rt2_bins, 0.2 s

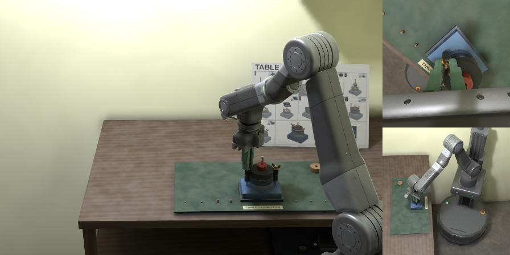R 442 -333 969, 0 0 -100, -28 -96 0, 10. Camera 20 1298 1965, 31 -83 -46, -94 -35 0

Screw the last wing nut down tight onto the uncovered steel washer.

0 128 128 128 128 128 115 255
